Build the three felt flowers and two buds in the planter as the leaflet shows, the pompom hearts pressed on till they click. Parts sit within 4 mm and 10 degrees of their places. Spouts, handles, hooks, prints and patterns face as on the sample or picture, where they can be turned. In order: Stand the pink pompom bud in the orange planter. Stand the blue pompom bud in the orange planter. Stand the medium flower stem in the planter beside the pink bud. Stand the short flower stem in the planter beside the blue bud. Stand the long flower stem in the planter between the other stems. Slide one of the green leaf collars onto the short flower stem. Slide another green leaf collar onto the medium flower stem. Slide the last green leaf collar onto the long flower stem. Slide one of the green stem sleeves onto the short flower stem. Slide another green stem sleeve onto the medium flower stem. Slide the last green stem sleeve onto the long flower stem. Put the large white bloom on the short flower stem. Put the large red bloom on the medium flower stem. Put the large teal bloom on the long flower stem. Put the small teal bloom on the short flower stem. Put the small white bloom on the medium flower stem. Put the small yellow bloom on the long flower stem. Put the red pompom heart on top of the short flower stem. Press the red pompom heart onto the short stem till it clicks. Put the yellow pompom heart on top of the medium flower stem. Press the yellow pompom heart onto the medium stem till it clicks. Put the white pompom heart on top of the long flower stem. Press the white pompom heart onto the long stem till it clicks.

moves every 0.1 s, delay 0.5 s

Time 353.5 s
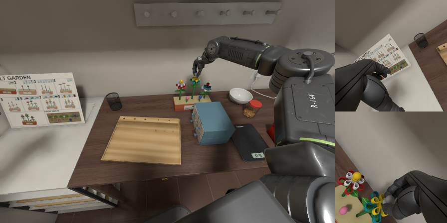C546 R542586410500600500466500594010t513528604i520550605m505551605r492535550l483532545e582537321 L385558296500600500535500406081t513510603i518411604m503410605r489410602l476412586e375533202 E479546

Rt500503499i500499499m500498499
Rt500501500i500499500m500499500
Rt500499500i500501500m500501500
Rt500498500i500502500m500502500
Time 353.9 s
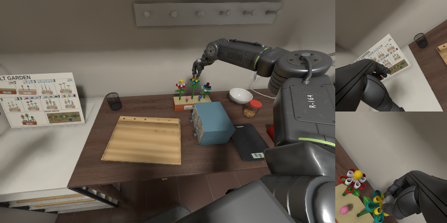C546 R542588410500600500466500594010t513528604i520550605m505551605r492535550l483532545e582537321 L385558296500600500535500406081t513510603i518411604m503410605r489410602l476412586e375533202 E479546

Rt500498500i500503500m500503500
Rt500497500i500503500m500503500
Rt500494500i500506500m500506500r500500502l500500501
Rr500499504l500500503
Rl500500502
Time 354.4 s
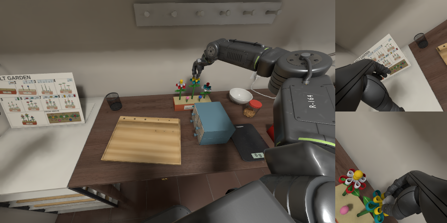C546 R542588410500600500466500594013t513527605i520551605m505552606r492535550l483532545e582537321 L385558296500600500535500406081t513510603i518411604m503410605r489410602l476412586e375533202 E479546

hold
Rr500500502l500500501
hold
Rl500500501
